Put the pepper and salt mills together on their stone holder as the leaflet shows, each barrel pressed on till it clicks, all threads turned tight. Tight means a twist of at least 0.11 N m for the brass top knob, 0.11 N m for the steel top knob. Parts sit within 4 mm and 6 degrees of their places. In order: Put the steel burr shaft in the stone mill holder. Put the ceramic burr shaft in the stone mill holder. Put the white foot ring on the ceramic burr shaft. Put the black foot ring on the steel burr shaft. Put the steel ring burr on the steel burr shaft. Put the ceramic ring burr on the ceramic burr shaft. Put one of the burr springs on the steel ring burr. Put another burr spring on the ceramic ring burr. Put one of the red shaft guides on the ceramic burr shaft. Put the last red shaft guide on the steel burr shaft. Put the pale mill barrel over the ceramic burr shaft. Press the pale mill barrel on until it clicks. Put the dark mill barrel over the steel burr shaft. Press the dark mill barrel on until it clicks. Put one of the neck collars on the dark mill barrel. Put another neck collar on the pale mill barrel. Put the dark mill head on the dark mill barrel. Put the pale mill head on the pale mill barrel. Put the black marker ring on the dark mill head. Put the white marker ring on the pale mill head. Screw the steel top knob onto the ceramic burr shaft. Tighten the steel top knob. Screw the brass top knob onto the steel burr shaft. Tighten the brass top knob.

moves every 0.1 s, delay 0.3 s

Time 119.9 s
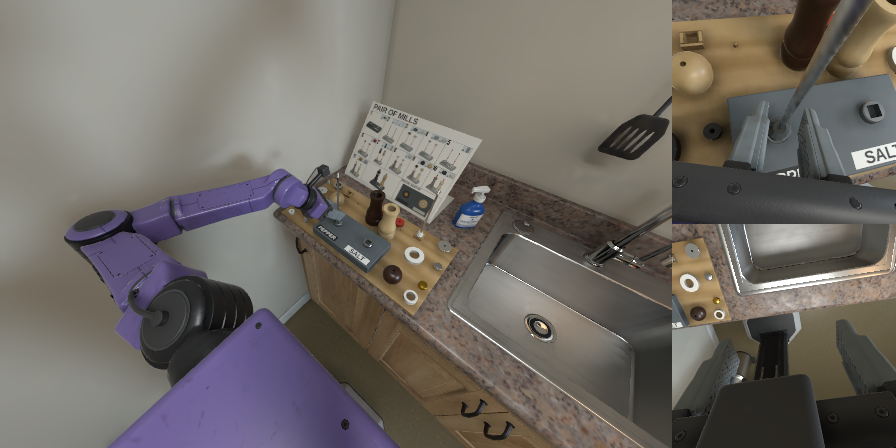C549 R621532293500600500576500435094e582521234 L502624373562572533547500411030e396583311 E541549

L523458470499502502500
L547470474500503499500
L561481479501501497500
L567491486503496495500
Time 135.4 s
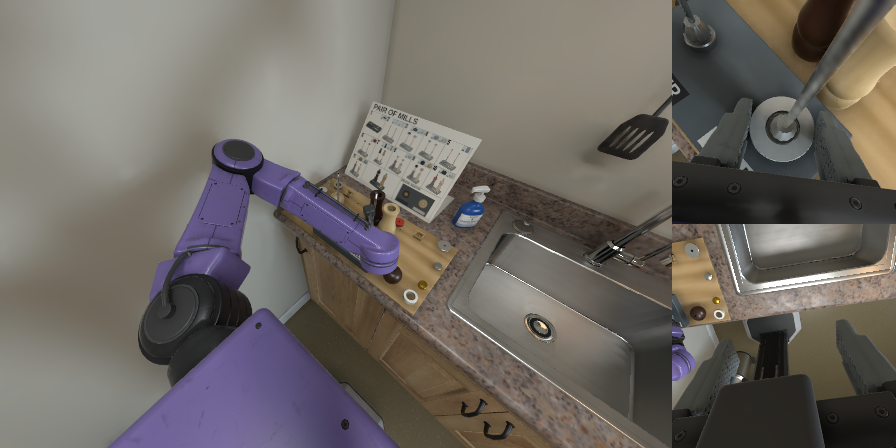C549 R621531293500600500576500435094e582521234 L525636355503572570600500495074e451566347 E541549

L499473499501499500500
L498454501502499500500
L498439503503500500500
L498433509503502500500
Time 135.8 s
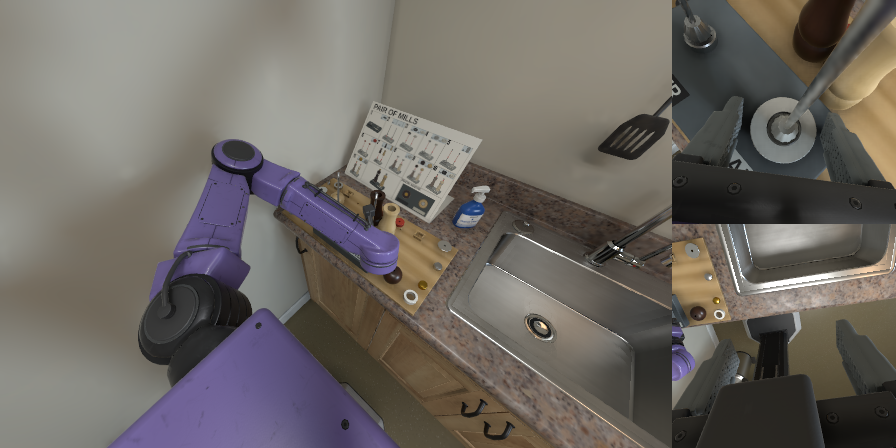C549 R621531293500600500576500435094e582521234 L525635355503572570600500495074e451565347 E541549

L499431516503504500500
L500433526502506500500
L501437535502509500500
L497443542501511500500
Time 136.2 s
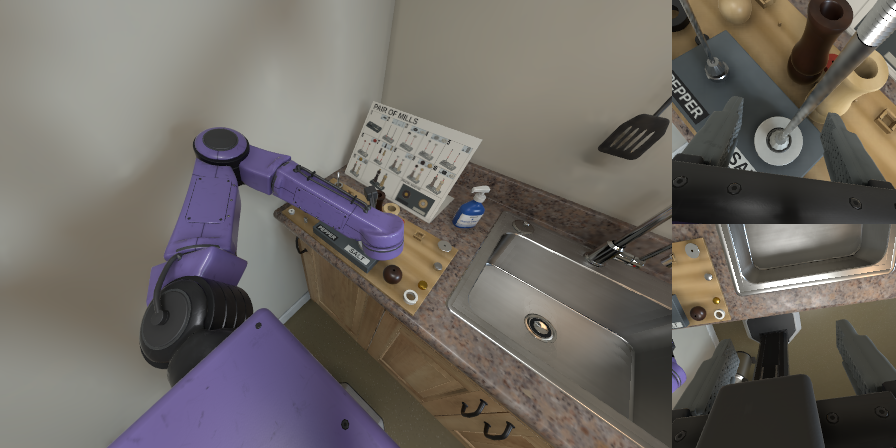C549 R621531293500600500576500435094e582521234 L525616357504570572600500495074e444557344 E541549

L490451548501513500500
L478461551500513500500
L466474551500512500500
L455488549499511500500
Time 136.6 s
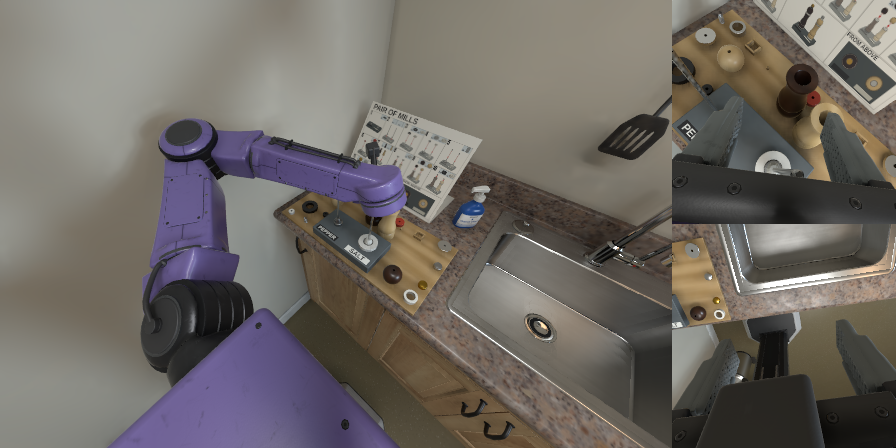C549 R621531293500600500576500435094e582521234 L524595368511569572599500485074e434555341 E541549

L448500545499510500500
L445511542499509500500
L445520538500509500500
L448530533501510500500
